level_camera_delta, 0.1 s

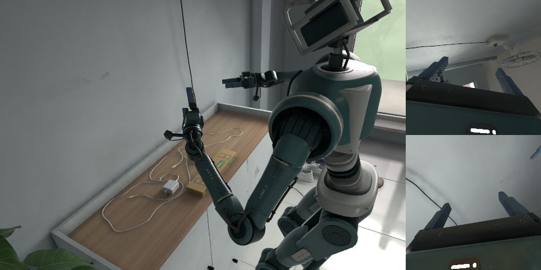R 72 480 1292, -100 1 -7, 7 -18 -98, 110. L -92 426 992, -12 -49 87, 24 -86 -45, 110. Base. Camera 809, -4 50 86, 100 8 0

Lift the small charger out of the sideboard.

R500500500 L452532529503498454500 B500500500
